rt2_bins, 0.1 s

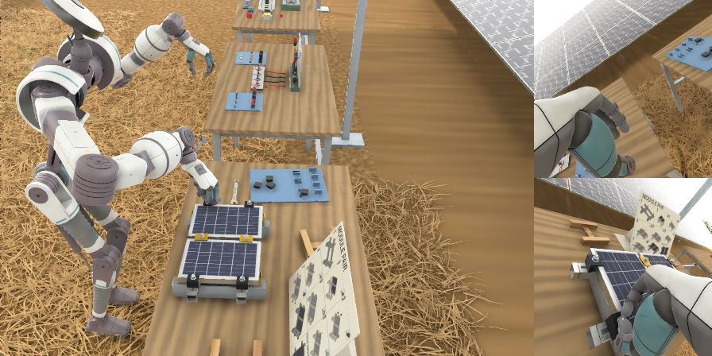R 572 -273 115, 1 2 -100, 69 -73 0, 0, tips 23 44 133, 28 71 135, 9 56 79. L 444 524 291, 0 1 -100, -100 0 0, 40, tips 21 -28 153, 33 -89 155, 9 -88 155. Base. Camera 808 -1739 1232, -1 83 -56, 100 3 2

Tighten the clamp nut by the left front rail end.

0 128 128 128 128 128 91 255 128 128 128 128 128 128 128 128 128 128 128 128 128 128 128 170 128 128 128 128 128 128 128 128 128 128 128 128
